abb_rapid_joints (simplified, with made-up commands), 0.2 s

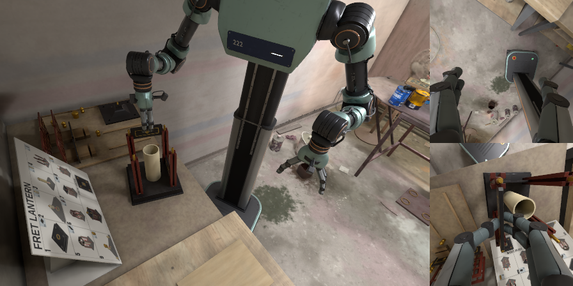R joints -9 28 128 34 -106 -30, 371 -286 1085, 12 10 -99, 64 75 15, 1, tips 0 -10 145, 12 9 146, -12 8 147. L joints -25 26 137 25 -107 110, 270 286 1055, 0 0 -100, 0 -100 0, 126, tips 0 75 145, 12 -74 147, -12 -74 147. Torso joints 945. Base. Camera 909 208 1669, -69 -28 -67, -46 88 11
T_ROB_R: MoveAbsJ [-9.3,28.3,128.2,34.0,-105.7,-29.9], v10, fine, tool0;
T_ROB_R: g_MoveTo 1.4;
T_ROB_R: Set_thumb [0.0,-9.8,145.4];
T_ROB_R: Set_index [11.5,9.0,146.5];
T_ROB_R: Set_middle [-11.5,8.4,147.1];
T_ROB_L: MoveAbsJ [-25.4,26.2,137.0,24.7,-107.5,109.7], v10, fine, tool0;
T_ROB_L: g_MoveTo 126.1;
T_ROB_L: Set_thumb [0.0,75.1,145.4];
T_ROB_L: Set_index [11.5,-74.1,146.5];
T_ROB_L: Set_middle [-11.5,-74.1,146.5];
Set_torso [944.6];
Set_base [0.0,0.0,0.0];

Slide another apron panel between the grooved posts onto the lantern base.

T_ROB_R: MoveAbsJ [-11.6,28.3,126.4,33.6,-100.8,-31.1], v100, fine, tool0;
T_ROB_R: g_MoveTo 0.0;
T_ROB_R: Set_thumb [0.0,-0.8,141.7];
T_ROB_R: Set_index [11.5,3.2,144.6];
T_ROB_R: Set_middle [-11.5,0.8,144.1];
T_ROB_L: MoveAbsJ [-25.4,26.1,137.0,24.6,-107.6,109.6], v10, fine, tool0;
Set_base [0.1,-0.2,0.0];
